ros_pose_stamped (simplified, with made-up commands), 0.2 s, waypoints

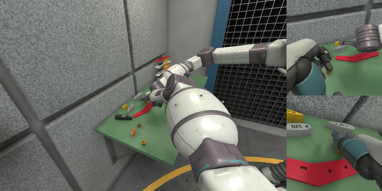R 829 -313 816, 0 0 -100, 58 -82 1, 35, tips 72 128 91, 37 177 119, 6 189 125. L 676 -49 1026, -12 -43 -89, -97 25 0, 35, tips 23 -20 140, 24 -96 141, 8 -55 92. Base. Camera 587 525 1422, 28 -83 -49, -96 -28 -8
right_pose: {position: {x: 0.8288, y: -0.3129, z: 0.8164}, orientation: {x: 0.953, y: 0.304, z: 0.001, w: 0.002}}
right_gripper: {position: 0.0349}
right_thumb: {thumb_x: 0.0721, thumb_y: 0.1280, thumb_z: 0.0914}
right_index: {index_x: 0.0375, index_y: 0.1772, index_z: 0.1194}
right_middle: {middle_x: 0.0059, middle_y: 0.1894, middle_z: 0.1255}
left_pose: {position: {x: 0.6755, y: -0.0488, z: 1.0259}, orientation: {x: 0.595, y: -0.770, z: 0.139, w: 0.184}}
left_gripper: {position: 0.0346}
left_thumb: {thumb_x: 0.0235, thumb_y: -0.0202, thumb_z: 0.1396}
left_index: {index_x: 0.0236, index_y: -0.0956, index_z: 0.1413}
left_middle: {middle_x: 0.0084, middle_y: -0.0547, middle_z: 0.0925}
base: {forward: 0.0000, left: 0.0000, turn_left: 0.000}

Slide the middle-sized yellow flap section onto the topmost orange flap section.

right_pose: {position: {x: 0.8167, y: -0.3049, z: 0.8157}, orientation: {x: 0.952, y: 0.306, z: 0.000, w: 0.000}}
right_gripper: {position: 0.0332}
right_thumb: {thumb_x: 0.0721, thumb_y: 0.1280, thumb_z: 0.0913}
right_index: {index_x: 0.0374, index_y: 0.1772, index_z: 0.1194}
right_middle: {middle_x: 0.0059, middle_y: 0.1852, middle_z: 0.1308}
left_pose: {position: {x: 0.6757, y: -0.0494, z: 1.0259}, orientation: {x: 0.594, y: -0.770, z: 0.144, w: 0.183}}
left_thumb: {thumb_x: 0.0234, thumb_y: -0.0201, thumb_z: 0.1396}
left_middle: {middle_x: 0.0081, middle_y: -0.0549, middle_z: 0.0921}
base: {forward: 0.0001, left: 0.0004, turn_left: 0.000}
